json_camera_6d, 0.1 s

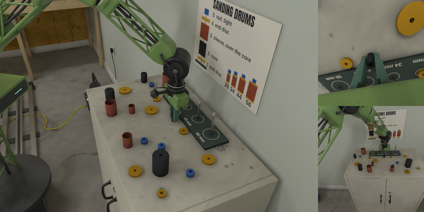R 60 52 1027, -1 81 59, -39 -55 74, 20. Base. Camera 656, 1 -81 -59
{"arm": {"position": [0.060, 0.052, 1.027], "rotation": [-0.919, 0.226, -0.324, -0.395, -0.548, 0.738], "gripper": 0.020}, "base": [0.000, 0.000, 0.000]}

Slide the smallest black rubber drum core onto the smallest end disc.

{"arm": {"position": [0.062, 0.024, 1.016], "rotation": [-0.919, 0.228, -0.323, -0.395, -0.547, 0.739], "gripper": 0.013}, "base": [0.000, 0.000, 0.000]}
